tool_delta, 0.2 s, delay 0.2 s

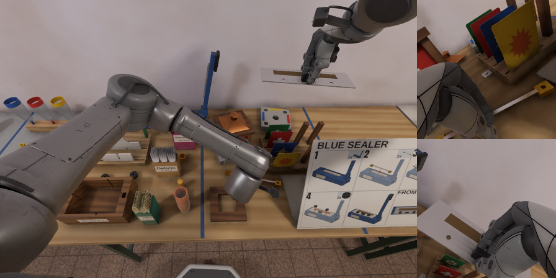R 254 272 429, 0 100 0, 13 0 99, 7, tips 17 39 134, 26 62 135, 7 62 135, -11 47 60. L 159 642 343, 18 98 8, -21 12 -97, 0, tips 19 -44 121, 20 -57 122, 7 -47 74, -11 -44 66. Base. Head 2 50. Camera 654, 0 77 64, 100 0 0

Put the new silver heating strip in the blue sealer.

R500500499500500500493t500515495i498492497m499493497r500500500 L504497472500500500500t500497499i500503499m500500501r500500501 B500500500
